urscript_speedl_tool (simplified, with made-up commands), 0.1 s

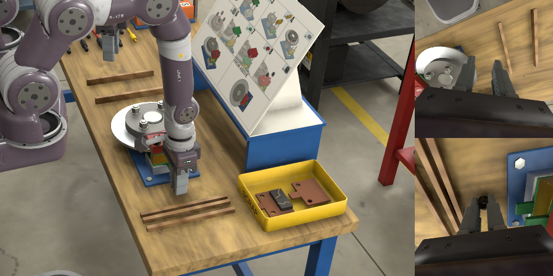R -9 1045 1233, 1 100 0, -39 0 92, 16. L -197 880 1553, 0 100 0, 16 0 99, 31. Base. Camera 1070, 3 59 81, 100 -6 0

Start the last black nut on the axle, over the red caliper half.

right: speedl(in_tool([0.000, 0.000, -0.142, 0.00, -0.01, -0.43]), a=5)
right: rq_move(254)
left: speedl(in_tool([0.000, 0.000, 0.000, 0.00, 0.00, 0.00]), a=5)
left: rq_move(170)
set_base([0.000, 0.000, 0.00])
